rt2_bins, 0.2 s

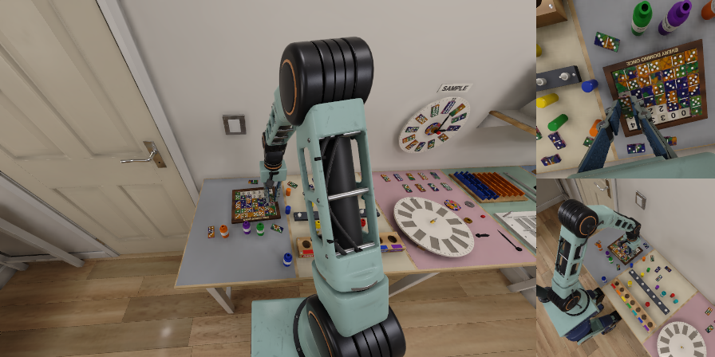R 489 88 897, 0 0 -100, -7 100 0, 23. Base. Head -3 45. Camera 1 131 1499, 71 -4 -71, -5 -100 0

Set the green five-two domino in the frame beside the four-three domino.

0 127 128 125 128 128 128 216 128 128 128 128 128
